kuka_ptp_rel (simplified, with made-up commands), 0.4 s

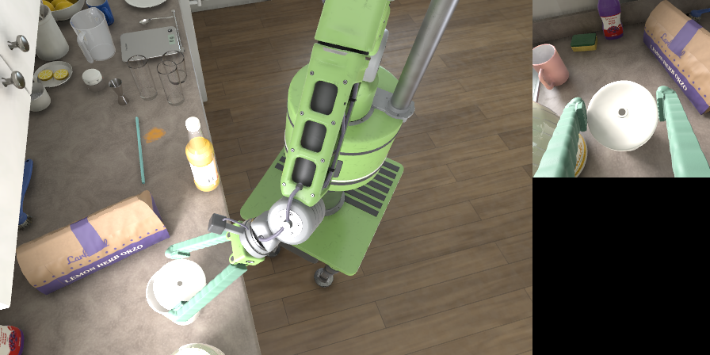R joints -11 29 114 -80 39 -54, 716 -83 213, 49 -55 -68, -75 -66 -1, 104. Torso joints 98. Camera 814 180 968, -46 -26 -85, -51 86 0

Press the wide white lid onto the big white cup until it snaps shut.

PTP_REL {A1 1.78, A2 1.94, A3 -1.47, A4 -1.84, A5 -1.11, A6 0.52}
GRIP(98.0)
